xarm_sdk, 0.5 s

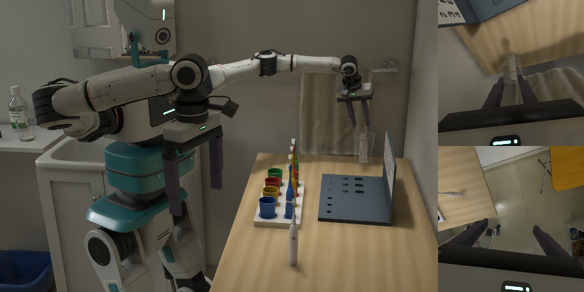R 497 -353 345, 0 0 -100, 0 -100 0, 128. L 425 773 169, 9 36 -93, -97 -19 -17, 40. Base. Camera 1112 -1115 816, -55 76 -35, 82 58 -4
right.set_servo_cartesian([497.5, -352.6, 344.5, -180.0, 0.0, 0.0])
right.set_gripper_position(850)
left.set_servo_cartesian([425.2, 773.3, 168.8, -169.6, 19.3, -75.3])
left.set_gripper_position(264)
base.move(0.0, 0.0, 0.0)

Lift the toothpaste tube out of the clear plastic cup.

left.set_servo_cartesian([420.4, 786.8, 140.8, -166.6, 15.6, -69.7])
left.set_gripper_position(214)
